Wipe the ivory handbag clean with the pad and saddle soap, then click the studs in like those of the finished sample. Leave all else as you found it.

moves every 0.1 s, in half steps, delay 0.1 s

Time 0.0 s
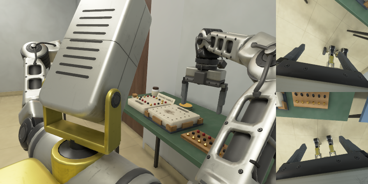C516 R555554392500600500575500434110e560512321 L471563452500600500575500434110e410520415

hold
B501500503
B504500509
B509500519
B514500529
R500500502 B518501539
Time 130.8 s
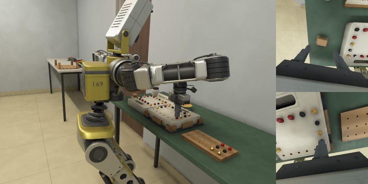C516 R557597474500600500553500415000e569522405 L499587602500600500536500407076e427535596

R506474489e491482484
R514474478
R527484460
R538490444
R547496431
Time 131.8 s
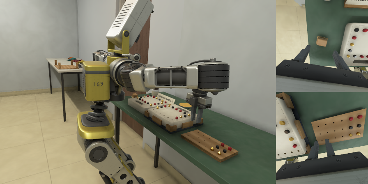C516 R577591446500600500553500415023e555526378 L499587602500600500536500407076e427535596

R553502420
R552502424
R546508433
R539518442
R530534459
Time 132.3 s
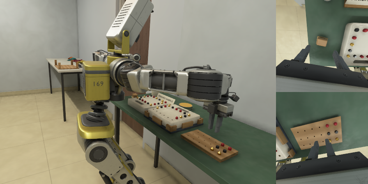C516 R590593427500600500553500415023e547530369 L499587602500600500536500407076e427535596

R519548473
R508554487
R503552494
R500544500500500500500
R500534500
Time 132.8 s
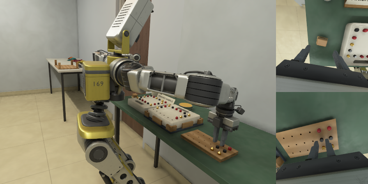C516 R592606423500600500553500415023e548533369 L499587602500600500536500407076e427535596

R500520502
hold
R500500500
hold
R500500500500500500477
hold
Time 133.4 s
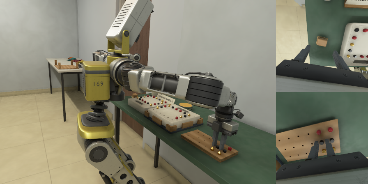C516 R592609423500600500553500415022e548534370 L499587602500600500536500407076e427535596

hold
hold
R500498500
R500490500
R500478500
R500458500e494486497
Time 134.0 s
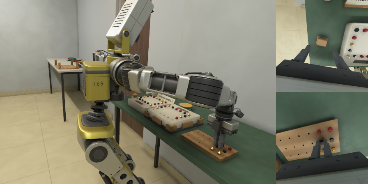C516 R592607423500600500553500415012e548533369 L499587602500600500536500407076e427535596

R500442502e494482497
R492440509
R480450521
R467462537
R456474551
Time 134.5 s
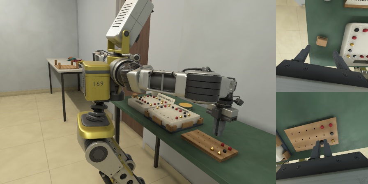C516 R588593427500600500553500415012e547530369 L499587602500600500536500407076e427535596

R446488564
R439496568
R436500572e529480532
R436500572e533476540
R436500572
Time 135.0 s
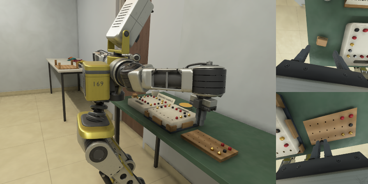C516 R573591445500600499553500415012e554526377 L499587602500600500536500407076e427535596

R436500572
R436500572
R439500570
R446500562e533480567
R454500551e524480559
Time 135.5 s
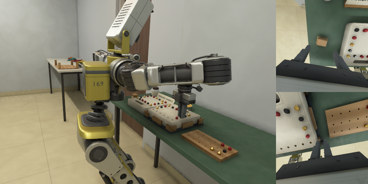C516 R556591463500600500553500415012e564521393 L499587602500600500536500407076e427535596

R467504537
R477508526
R487516514
R495524507
R498524502
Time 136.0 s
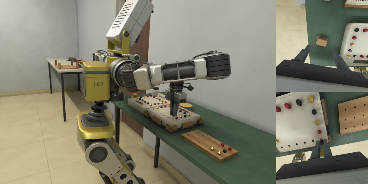C516 R551595470500600500553500415012e567521402 L499587602500600500536500407076e427535596

R500516500
R500512500
R500510500
R502508500
R502508500
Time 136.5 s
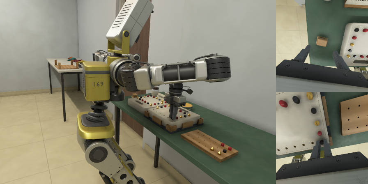C516 R551598470499600500553500415012e568522403 L499587602500600500536500407076e427535596

hold
R500502500
hold
hold
R500500500500500500510
R500500500500500500509
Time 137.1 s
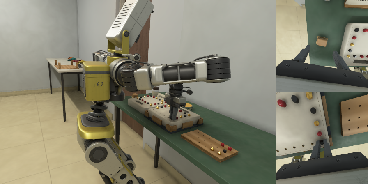C516 R551599470500600500553500415022e568523403 L499587602500600500536500407076e427535596

hold
hold
R500494500
R500482500
R500480500500500500479
R500488500
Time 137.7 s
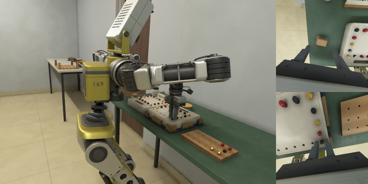C516 R551596470500600500553500415007e568522402 L499587602500600500536500407076e427535596

hold
hold
R500508500
R500520500
R500528500
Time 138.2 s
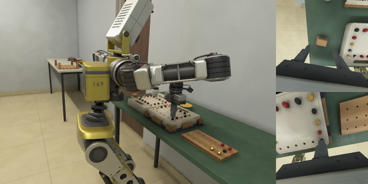C516 R551597470500600500553500415000e568522402 L499587602500600500536500407076e427535596

R500528500
R500532500
R500534498
hold
hold
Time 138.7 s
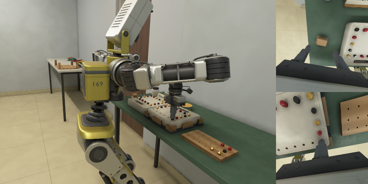C516 R551597470501600500553500415000e568523402 L498587602500600500536500407076e427535596

hold
R500504500e500494502
R502478498500500502523
R512468492
R520470479
R538484466
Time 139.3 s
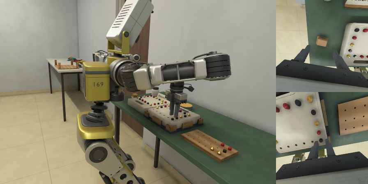C516 R553593468500600500553500415023e566520399 L499587602500600500536500407076e427535596

R555492455
R567496445
R572498438
R575500434e467512445
R577502434e470510454
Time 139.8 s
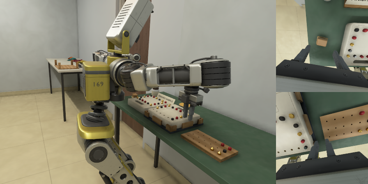C516 R570592453499600500553501415023e558524383 L499587602500600500536500407076e427535596

R576500436e472510461
R576502436
R576500436
R572502436
R565508442
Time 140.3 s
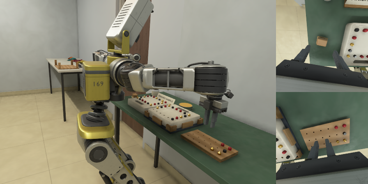C516 R590592436499600500553501415023e553527375 L499587602500600500536500407076e427535596

R555518453
R540534467
R528548479
R514554488
R505552497
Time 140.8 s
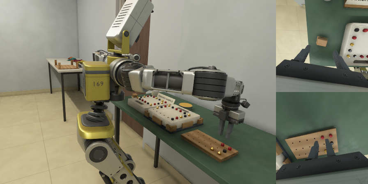C516 R600601428499600500553500415023e553531375 L499587602500600500536500407076e427535596

R500544500e507504507
R498534502
R500518502
hold
hold
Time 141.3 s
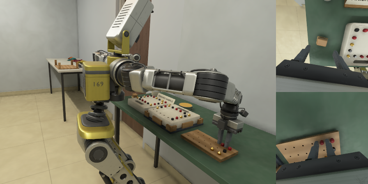C516 R600609428500600500553500415023e554532376 L499587602500600500536500407076e427535596

R500500500
R500500500500500500477
hold
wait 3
R500490500
R500478500
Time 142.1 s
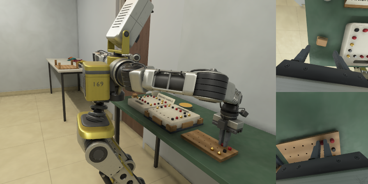C516 R600609428500600500553500415011e554532376 L499587602500600500536500407076e427535596

R500458500
R498442502
R488440510
R476448522
R458462539
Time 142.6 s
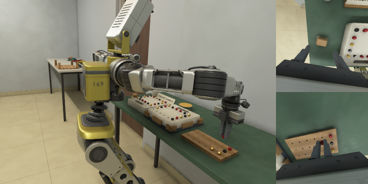C516 R598596429500600500553500415011e552529375 L499587602500600500536500407076e427535596

R444474553
R430488565e511484516
R422496573e518482524
R420500575e525484533
R418500575e529484542
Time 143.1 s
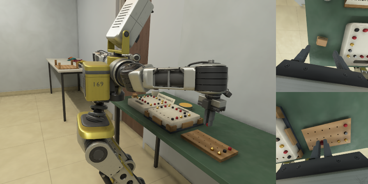C516 R581591445500600500553500415011e556525380 L499587602500600500536500407076e427535596

R417500577e533482553
R417500577e536482563
R418500575e536482571
R420500573e534482581
R429500567e528484580
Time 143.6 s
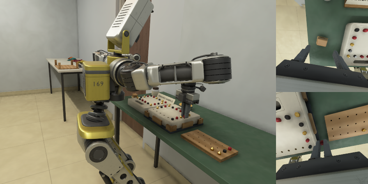C516 R559591465500600500553500415011e565520397 L499587602500600500536500407076e427535596

R442500555e520486571
R458504539
R473508528
R483518515
R493522507
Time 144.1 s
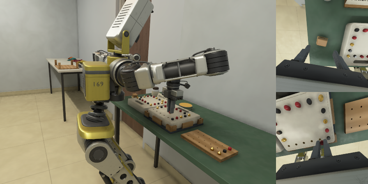C516 R547592477500600500553500415011e569518411 L499587602500600500536500407076e427535596

R498522502
R500518502
R500512500
R500508500
R500508500
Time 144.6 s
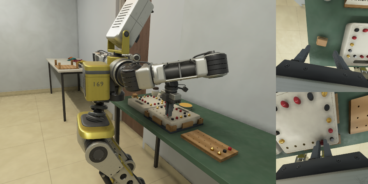C516 R546597477500600500553500415011e570521412 L499587602500600500536500407076e427535596

R500508500
R500506500
hold
hold
hold
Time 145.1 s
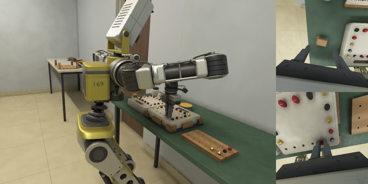C516 R546599477500600500553500415011e570521413 L499587602500600500536500407076e427535596

R500500500500500500510
hold
hold
hold
R500492500
R500478500
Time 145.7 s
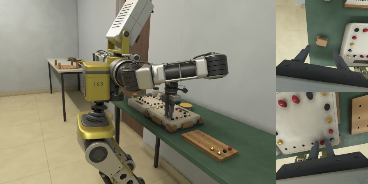C516 R546598477500600500553500415021e570521413 L499587602500600500536500407076e427535596

R500474500500500500479
R500484500
hold
hold
R500508500
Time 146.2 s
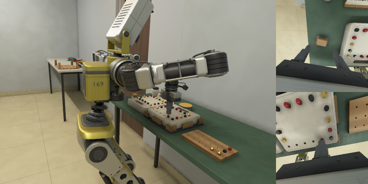C516 R546595477500600500553500415000e570519412 L499587602500600500536500407076e427535596

R500520500
R500528500
R500528500
R500532500
R500534500
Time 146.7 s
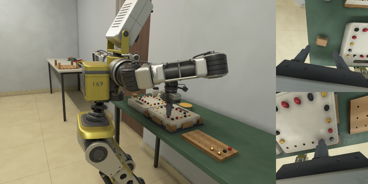C516 R546597477501600501553500415000e570521412 L498587602500600500536500407076e427535596

hold
hold
R500506500
R502484498500500502523e495486495
R508474487
R515472472
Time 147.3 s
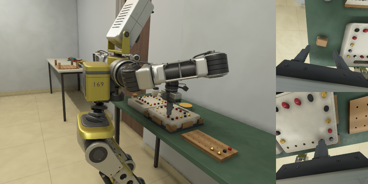C516 R547594476500600500553500415000e569519410 L499587602500600500536500407076e427535596

R531484453
R542492436
R550496422
R556498412e454518404
R558500411e447518407
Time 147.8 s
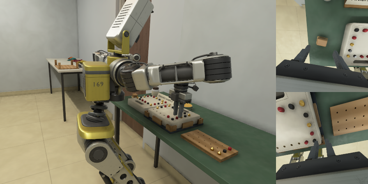C516 R558591459500600500553501415023e561522388 L499587602500600500536500407076e427535596

R559500409
R559502409
R559500409
R559500409
R558502413
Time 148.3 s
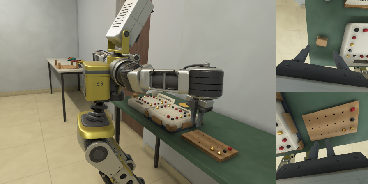C516 R574591435500600501553501415023e546529368 L499587602500600500536500407076e427535596

R552510422
R544518433
R531534451
R520548469
R511554486
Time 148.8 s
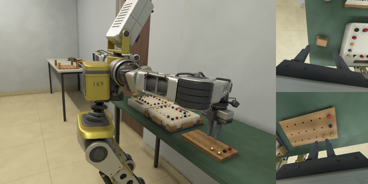C516 R584598419500600500553501415023e539534363 L499587602500600500536500407076e427535596

R503552494
R500544500
R500534502
R500520502
hold
